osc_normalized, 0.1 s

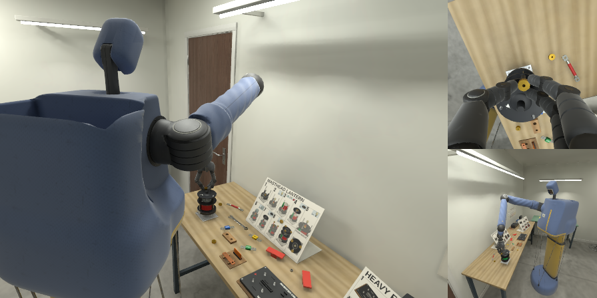R 781 -77 1030, 0 0 -100, 43 -90 0, 17, tips 0 -20 177, 15 20 178, -15 18 178. Base. Camera -627 -501 1780, 92 21 -32, 23 -97 3

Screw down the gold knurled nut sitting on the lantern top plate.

[-0.002, 0.002, -0.002, 0.000, 0.000, 0.000, 1.00, 0.000, -0.019, 0.000, 0.000, 0.021, 0.001, 0.000, 0.022, 0.000, 0.000, 0.000, 0.000]
